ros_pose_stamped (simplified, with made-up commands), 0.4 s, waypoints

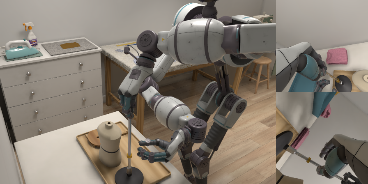R 630 351 177, 87 -49 1, 49 87 0, 32, tips 21 32 153, 30 84 155, 6 84 154. L 676 324 346, -1 0 -100, -78 -62 1, 0, tips 23 -49 153, 33 -60 154, 8 -71 154. Camera 977 1015 833, -38 -79 -48, -91 42 3
right_pose: {position: {x: 0.6296, y: 0.3513, z: 0.1771}, orientation: {x: 0.181, y: 0.681, z: -0.181, w: 0.687}}
right_gripper: {position: 0.0320}
right_thumb: {thumb_x: 0.0211, thumb_y: 0.0319, thumb_z: 0.1531}
right_index: {index_x: 0.0296, index_y: 0.0844, index_z: 0.1547}
right_middle: {middle_x: 0.0058, middle_y: 0.0843, middle_z: 0.1545}
left_pose: {position: {x: 0.6763, y: 0.3238, z: 0.3459}, orientation: {x: 0.901, y: -0.433, z: -0.002, w: 0.002}}
left_gripper: {position: 0.0000}
left_thumb: {thumb_x: 0.0234, thumb_y: -0.0490, thumb_z: 0.1527}
left_index: {index_x: 0.0325, index_y: -0.0597, index_z: 0.1538}
left_middle: {middle_x: 0.0085, middle_y: -0.0707, middle_z: 0.1537}

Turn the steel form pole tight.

right_pose: {position: {x: 0.6294, y: 0.3517, z: 0.1767}, orientation: {x: 0.181, y: 0.680, z: -0.181, w: 0.687}}
right_gripper: {position: 0.0323}
right_thumb: {thumb_x: 0.0213, thumb_y: 0.0326, thumb_z: 0.1531}
right_index: {index_x: 0.0295, index_y: 0.0843, index_z: 0.1547}
right_middle: {middle_x: 0.0057, middle_y: 0.0845, middle_z: 0.1545}
left_pose: {position: {x: 0.6748, y: 0.3266, z: 0.3452}, orientation: {x: 0.681, y: -0.732, z: 0.008, w: 0.002}}
left_thumb: {thumb_x: 0.0215, thumb_y: -0.0580, thumb_z: 0.1497}
left_index: {index_x: 0.0320, index_y: -0.0576, index_z: 0.1529}
left_middle: {middle_x: 0.0083, middle_y: -0.0658, middle_z: 0.1519}
